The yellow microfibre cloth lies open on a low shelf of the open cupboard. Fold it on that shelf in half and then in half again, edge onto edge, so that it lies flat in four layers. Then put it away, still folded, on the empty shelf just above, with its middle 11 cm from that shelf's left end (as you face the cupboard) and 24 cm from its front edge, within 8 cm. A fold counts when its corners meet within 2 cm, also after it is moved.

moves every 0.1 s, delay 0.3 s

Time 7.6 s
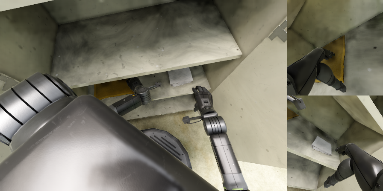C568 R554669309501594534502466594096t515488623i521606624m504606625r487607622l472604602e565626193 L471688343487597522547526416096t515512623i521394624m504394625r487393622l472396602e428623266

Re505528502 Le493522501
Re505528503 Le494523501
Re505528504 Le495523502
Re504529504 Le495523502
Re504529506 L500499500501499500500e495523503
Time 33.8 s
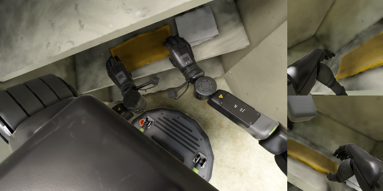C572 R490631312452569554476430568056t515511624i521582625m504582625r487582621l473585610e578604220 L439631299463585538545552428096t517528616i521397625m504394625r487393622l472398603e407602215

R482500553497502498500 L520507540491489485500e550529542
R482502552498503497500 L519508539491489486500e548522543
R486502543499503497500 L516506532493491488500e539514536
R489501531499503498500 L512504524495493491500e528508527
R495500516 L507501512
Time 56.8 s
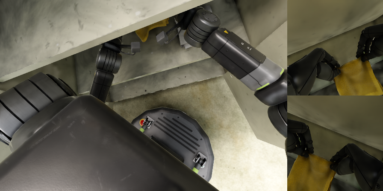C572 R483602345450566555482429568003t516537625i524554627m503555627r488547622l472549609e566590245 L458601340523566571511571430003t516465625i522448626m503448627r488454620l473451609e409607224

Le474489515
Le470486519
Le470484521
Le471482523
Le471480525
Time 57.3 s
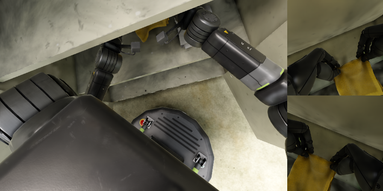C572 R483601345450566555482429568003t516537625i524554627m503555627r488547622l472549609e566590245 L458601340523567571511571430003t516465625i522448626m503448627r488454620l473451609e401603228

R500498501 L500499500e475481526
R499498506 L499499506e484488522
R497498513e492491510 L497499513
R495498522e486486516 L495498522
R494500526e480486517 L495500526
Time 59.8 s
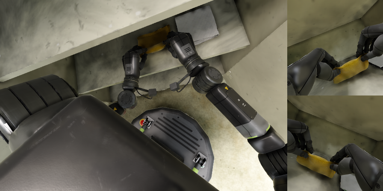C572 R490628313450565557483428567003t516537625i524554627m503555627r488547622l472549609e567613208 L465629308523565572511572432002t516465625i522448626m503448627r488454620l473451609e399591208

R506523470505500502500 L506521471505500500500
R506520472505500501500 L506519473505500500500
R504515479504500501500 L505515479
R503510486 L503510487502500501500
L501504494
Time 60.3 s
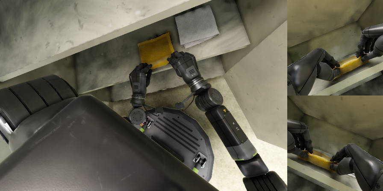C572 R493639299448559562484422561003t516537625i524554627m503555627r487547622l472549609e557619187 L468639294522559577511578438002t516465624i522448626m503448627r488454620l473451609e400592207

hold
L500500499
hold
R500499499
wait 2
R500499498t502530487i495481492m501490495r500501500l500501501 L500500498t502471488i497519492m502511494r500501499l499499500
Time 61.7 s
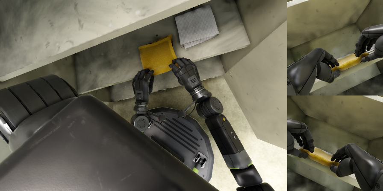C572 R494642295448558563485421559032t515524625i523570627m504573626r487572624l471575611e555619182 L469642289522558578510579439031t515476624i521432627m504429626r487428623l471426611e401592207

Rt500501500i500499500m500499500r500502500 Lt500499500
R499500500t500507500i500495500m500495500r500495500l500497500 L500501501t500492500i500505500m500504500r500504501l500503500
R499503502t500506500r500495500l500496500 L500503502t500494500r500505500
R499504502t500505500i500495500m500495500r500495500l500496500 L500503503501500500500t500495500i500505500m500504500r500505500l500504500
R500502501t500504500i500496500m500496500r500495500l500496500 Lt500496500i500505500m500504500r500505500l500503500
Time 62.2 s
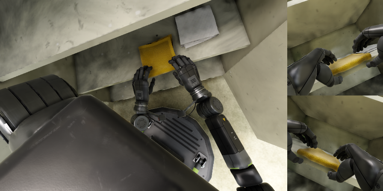C572 R494642295448558563485421559050t515514624i521579625m504579625r487580622l473581609e554619182 L469642289522558578510579439051t515486624i521420625m504420625r488420621l472419610e401593207

Ri500496500m500496500r500495500l500496500 Li500505500m500504500r500505500l500503500
Rt500503500i500496500m500496500r500495500l500496500 Lt500497500i500505500m500504500r500505500l500504500
Rt500503500i500497500m500496500r500495500l500496500 Lt500496500i500505500m500504500r500505500
Rt500503500i500497500m500496500r500495500l500496500 Li500505500m500504500r500505500l500504500
Rt500503500i500497500m500496500r500495500l500495500 Lt500496500i500505500m500504500r500505500l500504500
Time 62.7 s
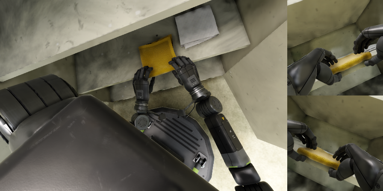C572 R494643296448558563485421559035t515522624i521572625m504572625r487571621l472574609e554620182 L469643290522557579510579440035t515478624i521429625m504427625r488429622l472424610e402593208

Rt500504500i500497500m500496500r500495500l500495500 Lt500496500i500505500m500504500r500505500l500504500
Ri500497500m500496500r500495500l500495500 Lt500496500i500505500m500504500r500505500l500505500
Rt500504500i500497500m500496500r500495500l500494500 Lt500496500i500505500m500504500r500505500l500505500
Rt500504500i500497500m500495500r500495500l500494500 Lt500496500i500505500m500504500r500505500l500506500
Rt500504500i500497500m500495500r500495500l500494500 Lt500496500i500505500m500504500r500505500l500506500
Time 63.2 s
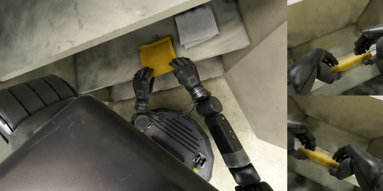C572 R494643296448558563485421559025t515526624i521567625m504566625r487563622l472567610e554620182 L469643290522557579510579440023t515473624i521437625m504434625r488436622l472431610e402593208

Rt499504500i500497500m500495500r500494500l500494500 Lt500496500i500506500m500504500r500506500l500506500
Rt499504500i500497500m500495500r500494500l500494500 Lt499495500i500506500m500504500r500506499l501506500
Rt500504500i500496500m500494499r500494500l501494500 Lt499495500i500507499m500505500r500507499l501506500
Rt500505500m500494499r501493499l501494500 Lt499494499i500508498m500505500r500507499l500506500
Rt500505500i500496500m500493499r501493499l500494500 Lt500492499i500508498m500505500r500507499l500506499
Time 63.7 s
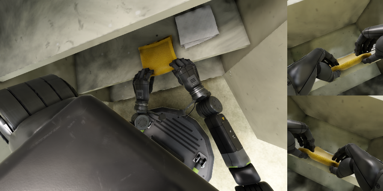C572 R494643296448558563485421559015t515532624i521562625m504560626r487556622l472558610e554620183 L469643290522557579510579440012t516468625i521443626m504439625r488442623l472440610e402593208

Rt500506500i500496500 Lt500497499i499503499m500506500r500507499l500506499
Rt500507499i500495500m501492499 Lm500507499r500502499
Rt500503499i500494500m501497498 Lm500508499l500503500
Ri500493500 Lm501508499
Ri500492499m500498498 Lt500489497i500506498m501504497r501504498
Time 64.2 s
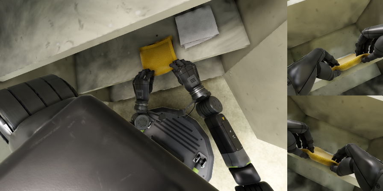C572 R494643296448557563485421559008t515534625i521559626m503556627r487551623l472550610e554620183 L469642291522557579510579440008t515468626i522446626m504444627r487447623l472449609e402594208

R501500498499500500500i500491498 L501500499498501500500t501477493i499512496m501507496r501505498
R503499496497501500500t501511497i500494498m500496498 L503499497496502500500t503468488i499517493m501509494r501506498
R506497494494502499500t502523493i499489496m501493497 L506497495494503500500t503467486i498518492m501511494r501505498
R508494491491504499500t503533487i498484493m501490496r500497499 L509495494491504499500r501505498
R512492488488505498500t504535485i498484492m501490495 L511492492487505499500i494516493
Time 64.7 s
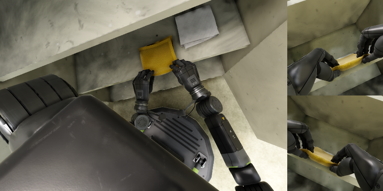C572 R494643295448558563485421560008t515532626i521553626m504556626r487550623l472549610e555619182 L469642290522558578509579439006t516467625i521446626m504446627r487447622l472451609e401593208

R513490486486505498500t504535485 L513490491485505500500i492514494e495487490
R515488484485506498500 L515489490484506500500e493488494
R515488483484507498500t503536485m500491496 L516489490484507500500e495489493
R516489482483507498500 L515489490483507500500m500511495e498490491
R516489482483506498500 L515488490483507499500i492514494e498493495
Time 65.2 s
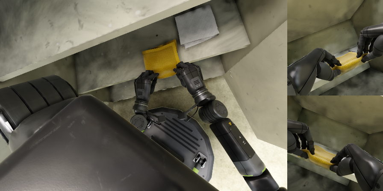C572 R499640290454570555487434574004t516533626i524549625m505553625r487547622l472549610e570615182 L475640286528572564505565424004t517466625i528450625m504446626r488452621l472451609e399588204

R516489483483506498500 L515488490484507499500t502467486e496497501
R514490484484506498500 L514490490485507499500m501511495
R512491486486505498500 L513491492486506500500i495516493
R511493488488504498500e512492507 L511493493488505500500
R508494492491503498500e509494507 L507495494491504500500t504466486i497517492m502511495
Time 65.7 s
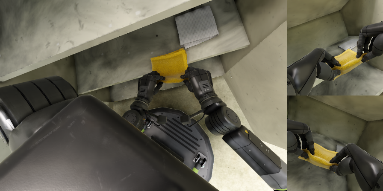C572 R507635281461584538495457590003t515532626i524548625m504552625r487547622l472549610e583609185 L482636281535586538496542409003t515466625i524449626m503447626r488452620l472451609e398585203

R506496494494502498500e506496505 L504497496494503500500i502518492
R503497497497501499500 L501498498
hold
hold
hold
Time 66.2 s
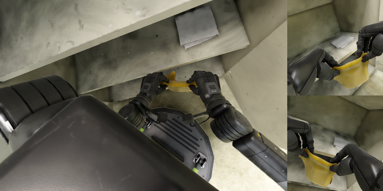C572 R512633276466590526500472596003t515532626i524548625m504552625r487547622l472549610e586607187 L487634278537590522489527404004t514466625i521448626m504447626r488452620l472451609e396588208

hold
hold
hold
hold
hold
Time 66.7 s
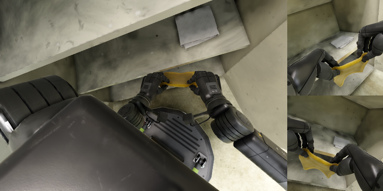C572 R512633276466590526500473596003t515532626i524548625m504552625r487547622l472549610e586607187 L487633277537590521489527404004t514466625i521448626m504447626r488452620l472451609e396588208

hold
hold
hold
R500496500e497498496 L500495500e504496493
R500490500501500500500e491494491 L500490500501500500500e508491485
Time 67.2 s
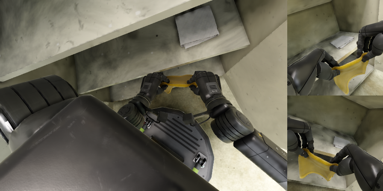C572 R512633276466590526500473596003t515532626i524548625m504552625r487547622l472549610e586607187 L487633277537590521489527404004t514466625i521448626m504447626r488452620l472451609e395588208

R501483500e488487488 L500484500e510486481
R500479499501500499500e487480487 L499480500e510483482
R500475500e487474488 L500475500500500499500e510481484
R500471500e487471489 L499471500e509479485
R501470500e489470491 L499470500e508479486
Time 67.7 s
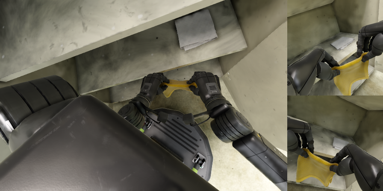C573 R514634279466590527501472596003t515532626i524548625m504552625r487547622l472549610e584608185 L489635280537590522488528405004t514466625i521448626m504447626r488452620l472451609e400589206

R500472499e490470492 L499472500501500500500e507480489
R500474500e492470493 L500474500e505481492
R500476500e492470493 L500476499e504482493
R501476500e493471494 L500476500e505482494
R500477500e494471494 L500477500e504482494
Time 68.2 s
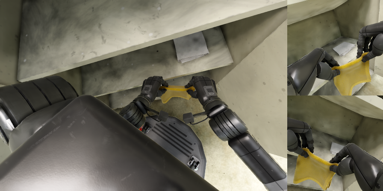C572 R521639288467590528503471596003t515532626i524548625m504552625r487547622l472549610e583612188 L496639290539589522487529405004t514466625i521448626m504447626r488452620l472451609e409597211

R500479499e494471495 L499479500e504482495
R500478500e494472495 L499478500e504481495
R501477500e494472495 L500477500e504481495
R500477500e494472496 L500477500e504481495
R500478500e494472496 L500478500e504481495
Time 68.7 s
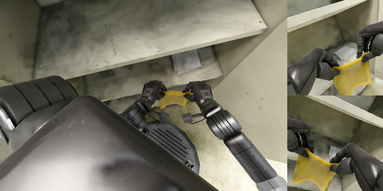C570 R527644296468590528504471596003t515532626i524548625m504552625r487547622l472549610e585614193 L503644298539589522485529405004t514466625i521448626m504447626r488452620l472451609e417604217

R500477500e494472496 L499477500499500501500e504480495
R501477500e494472496 L499476499e504480495
R500476500e494473496 L499476500e504480495
R500477500e495474497 L500477500e504480495
R501478500e495474497 L500478500e504480495
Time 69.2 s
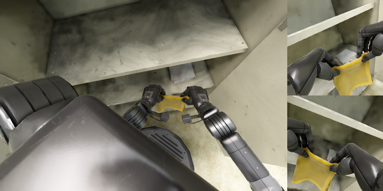C568 R533648303468590529505471596003t515532626i524548625m504552625r487547622l472549610e586616197 L508648306539590521484529406004t514466625i521448626m504447626r488452620l472451609e424610223

R501478500e495474497 L500477500e504479495
R500478500e494474497 L500478500e505479495
R500477500e494475497 L500477500e505479494
R501479500499500501500e494476497 L500479500e506479494
R500479500e494477497 L499479501499500500500e507479493
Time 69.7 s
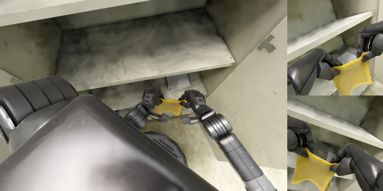C565 R538651309468590529506471596003t515532626i524548625m504552625r487547622l472549610e588617202 L513651312539590521484529406004t514466625i521448626m504447626r488452620l472451609e431614227

R500481500e493477497 L500481501e507479493
R501485500e492478497 L500484500e507479493
R501490500e492485497 L500489500500500501500e507484493
Re494494498 Le507491493
L500499501
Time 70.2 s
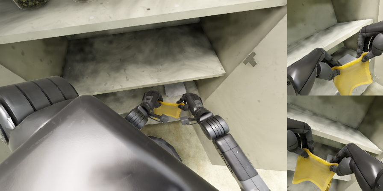C563 R542653313467590529506472596003t515532626i524548625m504552625r487547622l472549610e588618205 L517653316539590520484528405004t514466625i521448626m504447626r488452620l472451609e438616229

hold
hold
hold
hold
hold
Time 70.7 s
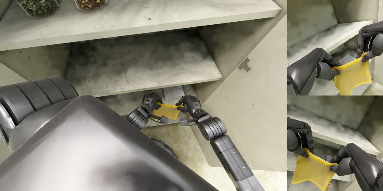C563 R542655315467590528506472596003t515532626i524548625m504552625r487547622l472549610e587620205 L518656317538590520484528405004t514466625i521448626m504447626r488452620l472451609e440617228

hold
hold
hold
hold
hold
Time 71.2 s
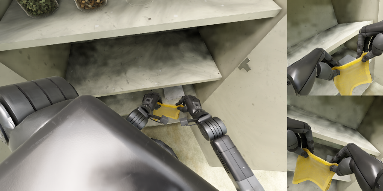C563 R542655315467590528506472596003t515532626i524548625m504552625r487547622l472549610e587620205 L518655317538590520484528405004t514466625i521448626m504447626r488452620l472451609e440617228

hold
hold
hold
hold
hold
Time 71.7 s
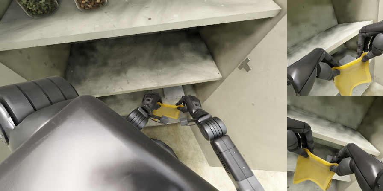C563 R542655315467590529506472596003t515532626i524548625m504552625r487547622l472549610e587620205 L518655317538590520484528405004t514466625i521448626m504447626r488452620l472451609e440617228

hold
hold
hold
hold
hold
